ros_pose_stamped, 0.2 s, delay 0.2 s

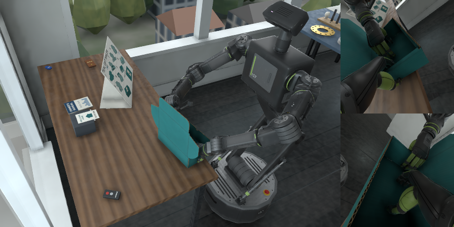R 518 -41 17, 7 1 -100, 1 100 1, 77, tips 16 0 124, 21 91 125, 4 92 125, -12 92 121, -27 93 108. L 501 113 23, 6 3 -100, -23 97 1, 23, tips 15 -42 123, 21 -80 125, 4 -80 125, -13 -80 121, -28 -79 109. Base. Camera 1064 841 1134, -36 -66 -66, -89 45 3
right_pose: {position: {x: 0.5184, y: -0.0413, z: 0.0167}, orientation: {x: 0.003, y: 0.999, z: 0.006, w: 0.035}}
right_gripper: {position: 0.0768}
right_thumb: {thumb_x: 0.0161, thumb_y: -0.0003, thumb_z: 0.1238}
right_index: {index_x: 0.0210, index_y: 0.0914, index_z: 0.1253}
right_middle: {middle_x: 0.0041, middle_y: 0.0916, middle_z: 0.1253}
right_ring: {ring_x: -0.0123, ring_y: 0.0922, ring_z: 0.1213}
right_little: {little_x: -0.0274, little_y: 0.0926, little_z: 0.1080}
left_pose: {position: {x: 0.5005, y: 0.1126, z: 0.0228}, orientation: {x: -0.115, y: 0.993, z: 0.010, w: 0.030}}
left_gripper: {position: 0.0227}
left_thumb: {thumb_x: 0.0151, thumb_y: -0.0423, thumb_z: 0.1231}
left_index: {index_x: 0.0208, index_y: -0.0796, index_z: 0.1251}
left_middle: {middle_x: 0.0036, middle_y: -0.0805, middle_z: 0.1249}
left_ring: {ring_x: -0.0127, ring_y: -0.0798, ring_z: 0.1215}
left_little: {little_x: -0.0276, little_y: -0.0788, little_z: 0.1094}
base: {forward: 0.0000, left: 0.0000, turn_left: 0.000}

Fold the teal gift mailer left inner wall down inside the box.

right_pose: {position: {x: 0.5164, y: -0.0439, z: 0.0026}, orientation: {x: 0.002, y: 0.999, z: 0.002, w: 0.032}}
right_gripper: {position: 0.0730}
right_thumb: {thumb_x: 0.0148, thumb_y: 0.0031, thumb_z: 0.1242}
right_index: {index_x: 0.0212, index_y: 0.0917, index_z: 0.1259}
right_middle: {middle_x: 0.0041, middle_y: 0.0917, middle_z: 0.1253}
right_ring: {ring_x: -0.0122, ring_y: 0.0919, ring_z: 0.1214}
right_little: {little_x: -0.0275, little_y: 0.0939, little_z: 0.1071}
left_pose: {position: {x: 0.5016, y: 0.1118, z: 0.0224}, orientation: {x: -0.116, y: 0.993, z: 0.011, w: 0.029}}
left_gripper: {position: 0.0068}
left_thumb: {thumb_x: 0.0161, thumb_y: -0.0545, thumb_z: 0.1180}
left_index: {index_x: 0.0210, index_y: -0.0736, index_z: 0.1243}
left_middle: {middle_x: 0.0037, middle_y: -0.0766, middle_z: 0.1239}
left_ring: {ring_x: -0.0128, ring_y: -0.0769, ring_z: 0.1216}
left_little: {little_x: -0.0279, little_y: -0.0788, little_z: 0.1094}
base: {forward: 0.0002, left: 0.0000, turn_left: 0.000}
